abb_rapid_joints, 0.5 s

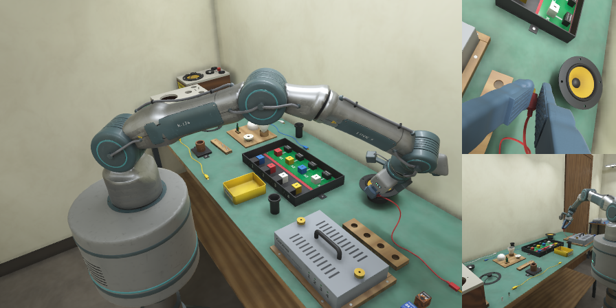R joints 60 66 52 31 79 34, 481 -530 135, 33 45 -83, 93 -30 20, 9. Torso joints 253. Base. Camera -368 -791 784, 62 60 -51, 65 -75 -10
MoveAbsJ [60.1,66.4,51.6,31.2,79.1,33.9], vmax, fine, tool0;
g_MoveTo 8.6;
Set_torso [253.1];
Set_base [0.0,0.0,0.0];

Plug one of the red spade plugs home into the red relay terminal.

MoveAbsJ [57.6,54.7,58.1,3.9,59.4,46.2], vmax, fine, tool0;
g_MoveTo 0.0;
Set_base [0.1,-0.1,0.0];
